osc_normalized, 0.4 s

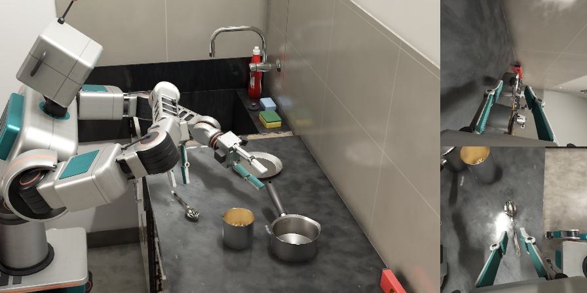R 553 -163 922, 10 -39 -91, -96 -29 1, 32. L 796 -221 941, 49 -84 -23, 2 -25 97, 57. Camera 316 -1832 2001, 19 85 -49, 98 -21 1

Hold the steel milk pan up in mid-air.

[-0.001, -0.015, -0.172, -0.018, -0.011, -0.015, 0.56, 0.070, -0.177, -0.050, 0.000, 0.000, 0.000, 0.20]
